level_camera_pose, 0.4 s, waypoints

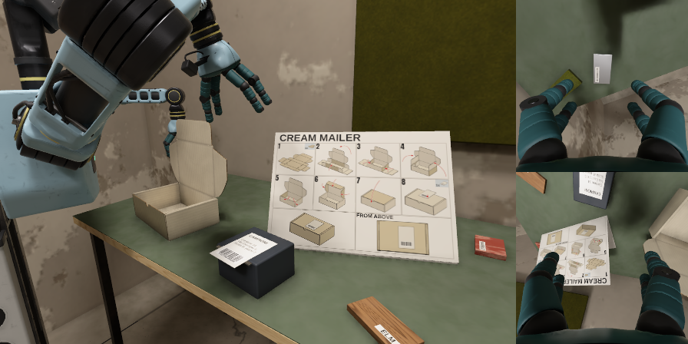R -47 31 649, 31 93 21, -83 16 54, 112, tips 19 -66 131, 19 66 131, -19 66 131, -19 -66 131. L -318 222 1186, -1 100 0, -89 -1 -45, 78, tips 19 47 131, 19 -47 131, -19 -47 131, -19 47 131. Base. Camera 374, -1 26 97, 100 4 0
R488508412531593521417516554112t500500500i500500500m500500500r500500500 L421555547499600500411499455078t500500500i500500500m500500500r500500500 B500500500

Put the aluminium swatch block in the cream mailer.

L421590546500600500408500460078
